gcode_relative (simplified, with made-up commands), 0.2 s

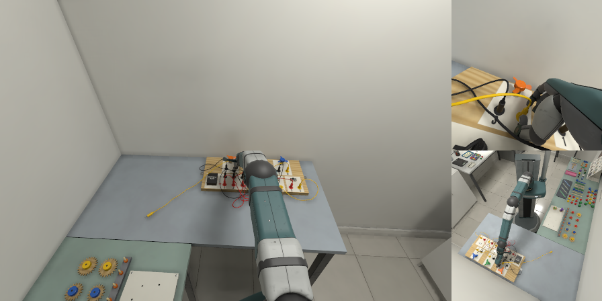R 806 -228 37, 22 19 -96, 78 -63 6, 12, tips 18 28 107, 17 67 108, 6 43 74. Base. Camera 20 141 872, 72 -29 -63, -37 -93 0

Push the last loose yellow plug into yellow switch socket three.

G91 G1 X-5.6 Y0.5 Z26.8 A-1.1 B1.1 C1.4 S32.3
M100 (thumb) -0.3 -4.7 3.1
M100 (index) 0.0 4.0 3.0
